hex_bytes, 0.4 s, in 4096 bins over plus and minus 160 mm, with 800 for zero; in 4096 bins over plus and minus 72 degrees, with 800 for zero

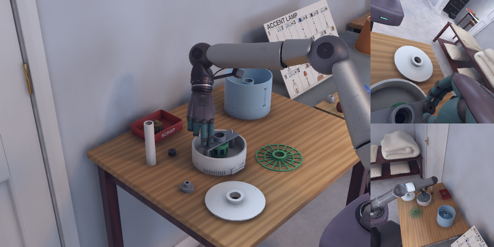R 42 770 1188, -3 100 -1, -2 -1 -100, 17, tips 15 30 124, 24 62 125, 6 63 125, -10 40 63, -21 39 56. Base. Camera 867, -1 52 86, 100 2 0

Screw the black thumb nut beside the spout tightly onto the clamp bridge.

8068077FF809805D4DFB981386E7CC7F87C27EC7F87CA7E78017FF7DC7FC8047E3800800800
